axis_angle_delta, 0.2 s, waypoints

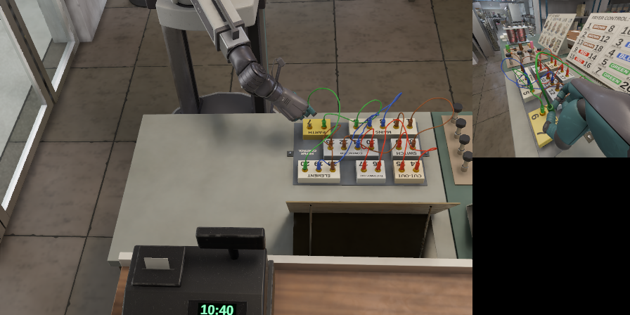R 460 424 111, -48 36 -80, 68 73 -8, 0, tips 18 40 103, 19 61 104, 7 33 70, -8 29 64, -17 31 57. Base. Camera 1809 494 1484, -63 -15 -76, -13 99 -9

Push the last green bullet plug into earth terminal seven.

position: -0.5 0.9 -3.9; rotation: 0.53 0.85 0.00 5.4; thumb: 0.1 1.1 -0.7; index: 0.2 -1.0 -0.6; middle: 0.0 0.0 0.1; ring: 0.0 0.0 -0.1; little: 0.1 0.0 0.1
base: 0.0 0.0 0.0
